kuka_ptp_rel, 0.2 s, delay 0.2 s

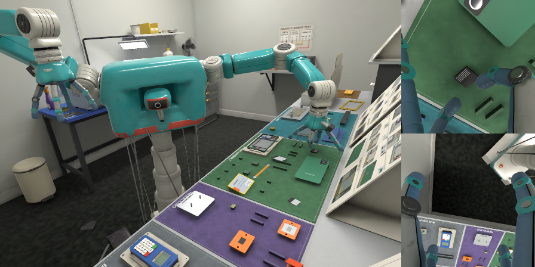R joints 145 80 -122 114 -52 83 137, 370 -296 288, 1 0 -100, 0 100 0, 126, tips 0 -73 123, 72 0 123, 0 72 123, -72 0 123. L joints 70 86 -85 89 -80 69 -47, 448 514 27, 0 0 -100, 46 -89 0, 29, tips 0 21 111, 92 0 112, 0 -21 111, -96 0 108. Torso joints 423. Base. Camera 1071 -145 447, -88 29 -39, 34 94 -7

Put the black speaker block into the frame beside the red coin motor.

L: PTP_REL {A1 -0.06, A2 -0.04, A3 -0.04, A4 0.04, A5 -0.16, A6 -0.14, A7 0.07}
L: GRIP(29.6)
